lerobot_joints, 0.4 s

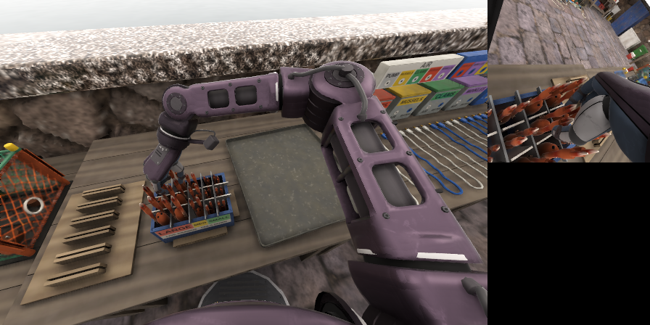R joints 104 4 -99 92 135 -58 -63, 346 167 179, 4 4 -100, -73 68 0, 17, tips 13 19 105, 13 60 105, 6 37 55, -8 35 48, -18 35 44. Torso joints 638. Base. Head -1 50. Camera 128 -3 523, 64 -2 -77, -3 -100 0
{"j1.pos": 104.3, "j2.pos": 3.8, "j3.pos": -98.9, "j4.pos": 92.2, "j5.pos": 134.6, "j6.pos": -58.2, "j7.pos": -62.6, "grip.pos": 21, "thumb_x.pos": 12.9, "thumb_y.pos": 18.6, "thumb_z.pos": 104.6, "index_x.pos": 12.7, "index_y.pos": 59.6, "index_z.pos": 105.2, "middle_x.pos": 5.6, "middle_y.pos": 37.4, "middle_z.pos": 54.5, "ring_x.pos": -8.3, "ring_y.pos": 35.5, "ring_z.pos": 47.8, "little_x.pos": -18.2, "little_y.pos": 34.9, "little_z.pos": 44.0, "t1.pos": 637.8, "forward.pos": 0.0, "left.pos": 0.0, "turn_left.pos": 0.0, "pan.pos": -1.5, "tilt.pos": 50.0}

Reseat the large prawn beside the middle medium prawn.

{"j1.pos": 103.6, "j2.pos": 3.5, "j3.pos": -99.2, "j4.pos": 92.0, "j5.pos": 134.1, "j6.pos": -57.9, "j7.pos": -62.8, "grip.pos": 3, "thumb_x.pos": 13.1, "thumb_y.pos": 27.4, "thumb_z.pos": 102.9, "index_x.pos": 13.7, "index_y.pos": 50.9, "index_z.pos": 103.5, "middle_x.pos": 5.6, "middle_y.pos": 37.5, "middle_z.pos": 54.6, "ring_x.pos": -8.4, "ring_y.pos": 34.7, "ring_z.pos": 48.3, "little_x.pos": -17.9, "little_y.pos": 34.9, "little_z.pos": 44.0, "t1.pos": 637.8, "forward.pos": -0.2, "left.pos": 0.1, "turn_left.pos": 0.0, "pan.pos": -1.5, "tilt.pos": 50.0}
